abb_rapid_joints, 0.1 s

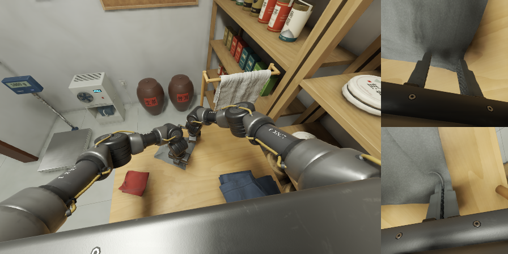R joints 62 1 -111 44 -48 -14 59, 592 -94 826, 21 0 -98, 95 -23 20, 2. L joints 53 -2 -94 60 -68 -30 117, 438 3 829, 0 1 -100, -51 -86 -1, 42. Torso joints 938. Base. Head -9 54. Camera 122 -11 1624, 58 -9 -81, -15 -99 0
T_ROB_R: MoveAbsJ [62.5,0.7,-110.8,44.3,-47.6,-14.0,58.7], vmax, fine, tool0;
T_ROB_R: g_MoveTo 2.2;
T_ROB_L: MoveAbsJ [53.2,-2.5,-94.0,60.0,-68.2,-30.4,117.4], vmax, fine, tool0;
T_ROB_L: g_MoveTo 42.2;
Set_torso [937.8];
Set_base [0.0,0.0,0.0];
Set_head [-8.5,54.4];

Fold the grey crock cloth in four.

T_ROB_R: g_MoveTo 2.7;
T_ROB_L: MoveAbsJ [53.2,-2.5,-94.1,59.7,-68.0,-30.4,117.1], vmax, fine, tool0;
Set_head [-8.6,54.3];
